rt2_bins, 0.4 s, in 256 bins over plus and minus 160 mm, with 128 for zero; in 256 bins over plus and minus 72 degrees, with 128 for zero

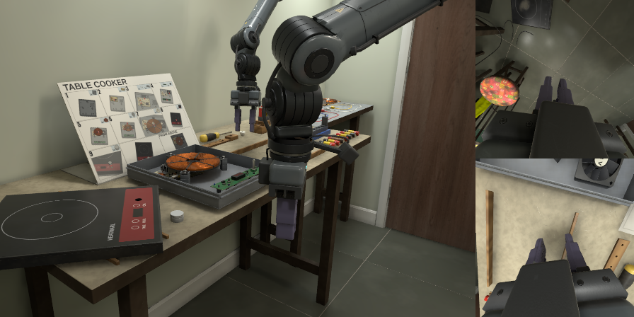R 343 -363 903, 11 19 -98, 81 -58 -3, 37. L 551 295 897, -1 0 -100, -59 -81 1, 13. Base. Camera 842 786 1195, -36 -88 -30, -93 38 2

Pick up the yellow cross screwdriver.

0 128 42 123 117 126 112 153 128 128 128 128 128 128 219 128 128 128
